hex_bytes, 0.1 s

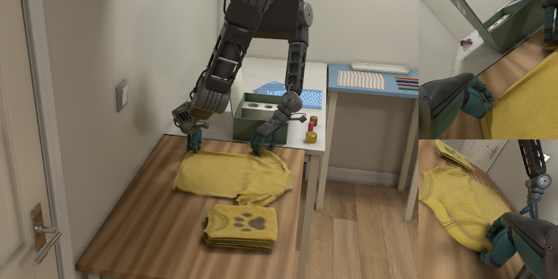R 236 950 1849, -10 99 2, -84 -8 -53, 36, tips 15 25 123, 21 76 126, 4 75 125, -13 75 122. L -39 951 1843, -1 100 -3, -21 -4 -98, 0, tips 16 -49 120, 24 -57 125, 3 -55 124, -12 -52 122. Base. Camera 965, 1 44 90, 100 -2 0

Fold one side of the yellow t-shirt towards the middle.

7FC7FC7F9800800800A707FE8627E98007CD7F47FF7ED7F4800800800800800800800800800FFF800800800800800800800800800800800800800800800
